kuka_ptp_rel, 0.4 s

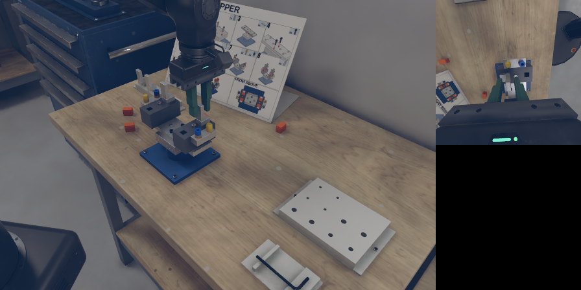R joints 28 38 87 0 55 100, 462 -289 973, 0 0 -100, -78 62 0, 25. Torso joints 494. Base. Camera -166 -437 1386, 77 13 -63, 16 -99 -1

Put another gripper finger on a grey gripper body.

PTP_REL {A1 -0.22, A2 -2.02, A3 -1.19, A4 -0.01, A5 3.22, A6 0.22}
